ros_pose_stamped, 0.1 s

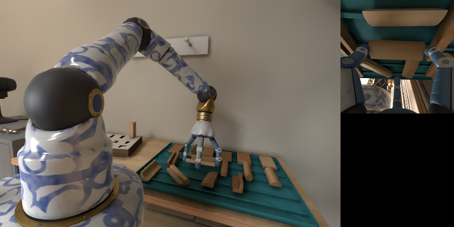R 447 -162 50, -27 0 -96, -43 -89 12, 117, tips 0 -71 147, 58 36 147, -52 30 148. Base. Camera -145 -261 314, 93 35 -15, 35 -93 3
pose: {position: {x: 0.4473, y: -0.1618, z: 0.0499}, orientation: {x: 0.964, y: -0.228, z: -0.133, w: 0.032}}
gripper: {position: 0.1171}
thumb: {thumb_x: 0.0000, thumb_y: -0.0711, thumb_z: 0.1474}
index: {index_x: 0.0581, index_y: 0.0361, index_z: 0.1469}
middle: {middle_x: -0.0521, middle_y: 0.0302, middle_z: 0.1480}
base: {forward: 0.0000, left: 0.0000, turn_left: 0.000}

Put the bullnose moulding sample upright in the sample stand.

pose: {position: {x: 0.4391, y: -0.1865, z: 0.0793}, orientation: {x: 0.981, y: -0.151, z: -0.122, w: 0.017}}
gripper: {position: 0.1027}
thumb: {thumb_x: 0.0000, thumb_y: -0.0655, thumb_z: 0.1483}
index: {index_x: 0.0530, index_y: 0.0288, index_z: 0.1481}
middle: {middle_x: -0.0525, middle_y: 0.0303, middle_z: 0.1479}
base: {forward: -0.0001, left: 0.0001, turn_left: 0.000}
